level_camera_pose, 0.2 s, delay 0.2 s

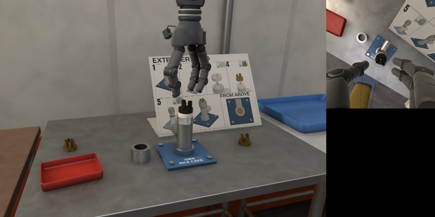R 67 183 714, -1 100 0, 69 1 73, 62, tips 0 -43 176, 15 41 178, -15 42 178. Camera 401, 0 33 95, 100 -1 0
R517546429499600500569501573062t500500500i500500500m500500500

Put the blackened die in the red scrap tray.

R517547429499600500566501575052t500505500i500495500m500495500
